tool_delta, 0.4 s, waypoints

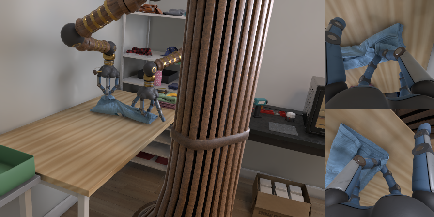R -45 590 1628, 0 100 0, -53 0 -85, 0, tips 0 -10 176, 123 0 175, -1 9 176, -116 0 177. L -304 508 1743, 0 100 0, -99 0 -14, 0, tips 0 11 177, 115 0 177, 0 -7 174, -116 0 177. Base. Camera 1427, 3 32 95, 100 -9 0

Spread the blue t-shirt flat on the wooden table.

R500496504500500515500t500516489i507500495m500475482r500500500 L472485525500499503500t500482488i501500500m500522484r500500500 B500500500
